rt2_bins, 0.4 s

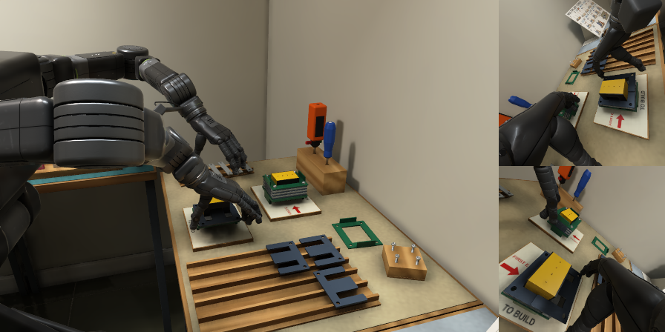R 484 -40 55, 3 0 -100, 98 18 3, 96, tips 16 -24 117, 21 94 125, 4 98 125, -13 117 116, -28 112 97. L 471 143 105, 6 -4 -100, -80 59 -7, 96, tips 16 20 119, 21 -113 120, 4 -98 126, -13 -114 118, -28 -111 98. Base. Camera 455 -765 529, 10 90 -42, 99 -11 0

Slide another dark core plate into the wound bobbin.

0 93 117 128 127 130 128 0 128 128 128 128 128 128 128 128 128 128 128 128 128 128 128 128 128 128 128 128 128 0 128 128 128 128 128 128 128 128 128 128 128 128 128 128 128 128 128 128
